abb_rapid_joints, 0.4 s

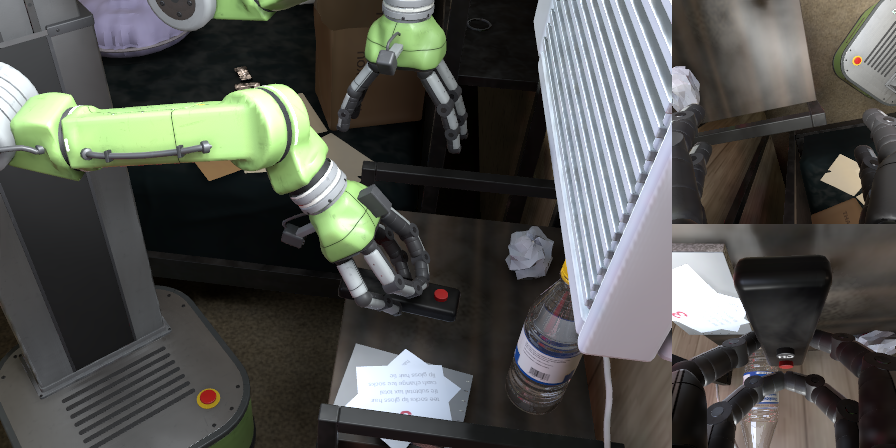R joints -45 4 43 53 155 69 80, 544 239 85, 53 41 -74, -61 79 0, 37, tips 18 -25 146, 18 28 147, -18 5 140, -18 -5 140. L joints 32 -41 89 72 118 156 114, 379 363 160, 10 -3 -99, -86 -51 -7, 126, tips 18 74 147, 18 -74 147, -18 -74 147, -18 74 147. Torso joints 726. Camera 907 -159 682, -57 45 -69, 60 80 2
T_ROB_R: MoveAbsJ [-45.3,4.5,43.2,53.4,154.7,69.5,80.0], vmax, fine, tool0;
T_ROB_R: g_MoveTo 36.6;
T_ROB_R: Set_thumb [18.1,-24.9,146.3];
T_ROB_R: Set_index [18.4,27.7,146.6];
T_ROB_R: Set_middle [-18.4,4.8,139.8];
T_ROB_R: Set_ring [-18.4,-4.8,139.8];
T_ROB_L: MoveAbsJ [32.0,-40.8,89.2,71.5,117.5,156.3,113.6], vmax, fine, tool0;
T_ROB_L: g_MoveTo 126.1;
T_ROB_L: Set_thumb [18.4,74.0,146.6];
T_ROB_L: Set_index [18.4,-74.1,146.5];
T_ROB_L: Set_middle [-18.4,-74.1,146.5];
T_ROB_L: Set_ring [-18.4,74.1,146.5];
Set_torso [726.0];

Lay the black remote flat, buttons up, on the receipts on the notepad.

T_ROB_R: MoveAbsJ [-40.7,11.2,37.9,48.4,149.5,66.7,89.7], vmax, fine, tool0;
T_ROB_R: g_MoveTo 22.0;
T_ROB_R: Set_thumb [18.2,14.1,126.4];
T_ROB_R: Set_index [18.4,-25.2,114.8];
T_ROB_R: Set_middle [-18.4,-21.3,122.5];
T_ROB_R: Set_ring [-18.4,21.3,122.5];
T_ROB_L: MoveAbsJ [32.1,-40.9,89.2,71.7,117.5,156.3,113.5], vmax, fine, tool0;
